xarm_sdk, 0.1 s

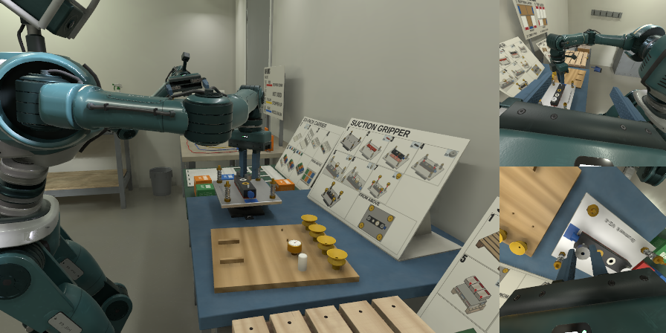R 507 -175 132, -1 0 -100, -53 85 0, 26. L 434 126 350, -15 -96 -22, -97 18 -14, 110. Base. Camera 106 -963 386, 44 86 -26, 89 -45 1
right.set_servo_cartesian([506.7, -175.4, 131.6, 179.8, -0.7, -147.8])
right.set_gripper_position(200)
left.set_servo_cartesian([434.0, 125.6, 350.5, -146.7, -75.0, -133.1])
left.set_gripper_position(850)
base.move(0.0, 0.0, 0.0)

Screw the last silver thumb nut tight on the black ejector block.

right.set_servo_cartesian([506.9, -172.8, 129.9, 179.6, -0.3, -144.3])
right.set_gripper_position(140)
left.set_servo_cartesian([434.0, 125.5, 350.6, -146.7, -75.0, -133.1])
base.move(-0.2, -0.1, 0.0)
